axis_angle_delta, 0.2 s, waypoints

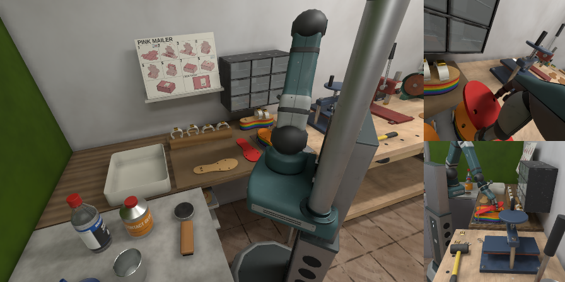R 123 -487 1041, 30 -10 -95, -32 -95 0, 49, tips 15 3 125, 15 91 126, 6 45 63. Base. Camera 0 611 1581, 42 -73 -54, -88 -47 -6

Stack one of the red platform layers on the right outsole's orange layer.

position: 0.4 -0.4 -2.8; rotation: -0.28 -0.66 -0.70 2.8; gripper: 3.4; thumb: 0.0 0.9 0.0; index: 0.0 -0.8 0.1; middle: 0.0 0.0 0.0
base: 0.0 0.0 0.0
